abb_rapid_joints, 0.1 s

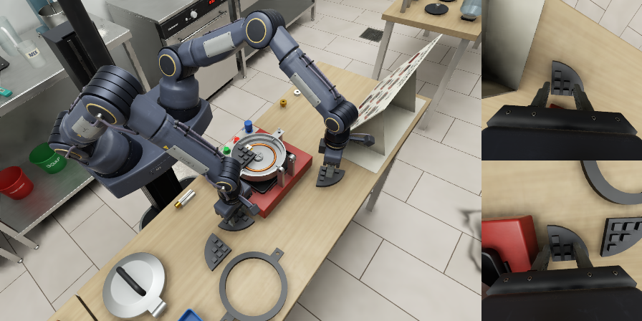R joints -27 60 -12 92 -13 37 32, 480 -33 864, 0 0 -100, 0 -100 0, 46. L joints 9 61 4 60 -27 59 27, 619 275 884, 0 0 -100, 35 -93 0, 46. Torso joints 580. Base. Camera 848 -300 1692, -47 41 -78, 76 64 -12
T_ROB_R: MoveAbsJ [-27.5,59.5,-12.3,92.1,-13.2,36.8,31.7], vmax, fine, tool0;
T_ROB_R: g_MoveTo 45.5;
T_ROB_L: MoveAbsJ [9.5,60.8,3.6,60.4,-27.2,59.2,27.2], vmax, fine, tool0;
T_ROB_L: g_MoveTo 46.4;
Set_torso [580.1];
Set_base [0.0,0.0,0.0];

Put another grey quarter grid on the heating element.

T_ROB_R: MoveAbsJ [-27.8,59.4,-12.5,92.5,-13.4,36.2,32.0], vmax, fine, tool0;
T_ROB_R: g_MoveTo 5.5;
